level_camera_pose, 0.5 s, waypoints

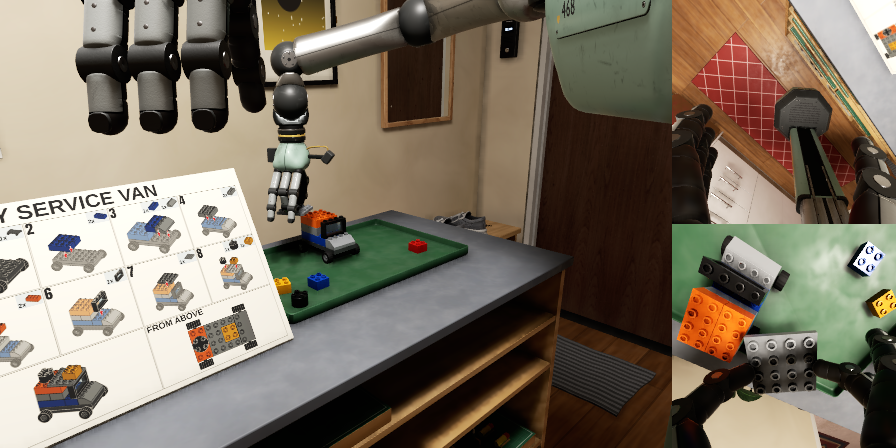R -102 264 1000, -2 100 -1, -28 -1 -96, 51, tips 0 -36 134, 23 82 144, 0 33 136, -23 81 143. L -70 3 278, 0 100 0, 10 0 99, 126, tips 0 76 145, 23 -74 147, 0 -74 147, -23 -74 147. Base. Camera 397, -1 29 96, 100 4 0
R474566500498600499472499404051t500500500i500500500m500500500r500500500 L483501319500600500510500599126t500500500i500500500m500500500r500500500 B500500500

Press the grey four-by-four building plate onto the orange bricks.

R491567510498600499425498434036t500511496i500496502m500483494r500496502 L483501319500600500510501599126
